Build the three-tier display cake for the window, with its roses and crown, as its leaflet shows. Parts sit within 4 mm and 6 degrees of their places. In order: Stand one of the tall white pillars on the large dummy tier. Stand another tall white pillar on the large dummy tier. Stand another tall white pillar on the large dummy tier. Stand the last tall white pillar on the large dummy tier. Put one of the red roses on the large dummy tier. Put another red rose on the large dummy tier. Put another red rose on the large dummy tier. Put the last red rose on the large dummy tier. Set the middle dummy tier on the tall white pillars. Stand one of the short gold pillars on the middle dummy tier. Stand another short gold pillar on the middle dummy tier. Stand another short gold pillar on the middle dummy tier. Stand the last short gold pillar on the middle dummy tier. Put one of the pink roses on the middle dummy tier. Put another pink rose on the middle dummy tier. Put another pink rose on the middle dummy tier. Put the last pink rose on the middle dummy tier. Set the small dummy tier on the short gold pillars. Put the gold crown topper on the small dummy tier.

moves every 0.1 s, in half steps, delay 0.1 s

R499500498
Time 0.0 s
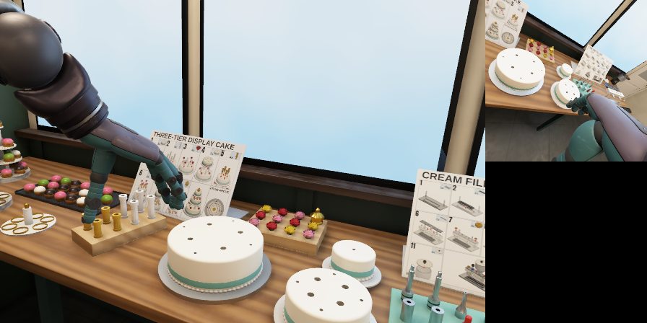C516 R462550370500600500580500560096t515488623i521606624m504606625r487607622l472604602e371448359

hold
Ri501500500r500489501l500498501
Ri502500500m501500500r500458494l502476507
Ri502500500m502500500r502437467l506446496
Rm502500500r503451448l507440468
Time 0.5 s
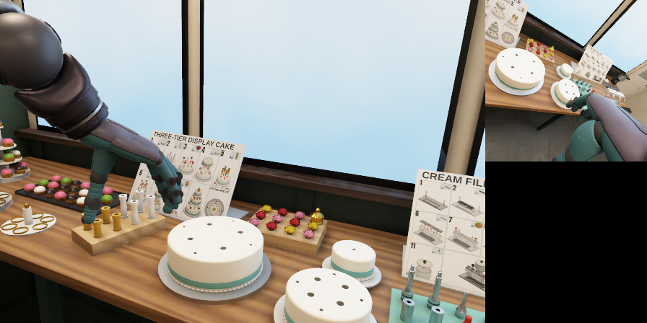C516 R462550370500600500580500560096t515488623i523605624m505606625r487575620l473588608e371448359

Rl505463455
Rl501490466
Rl500500486
Rr500500498l500502495
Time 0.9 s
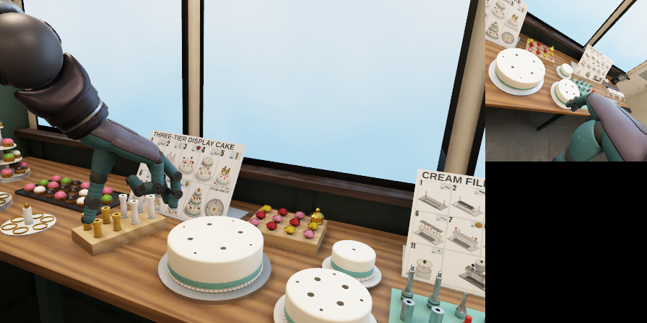C516 R462550370500600500580500560096t515488623i523606624m506606625r490540571l478538563e371448359

Rr500501496l500501497 B502498500
B509493500
Rr500500498 B518485500
Rr500500499 B527478500
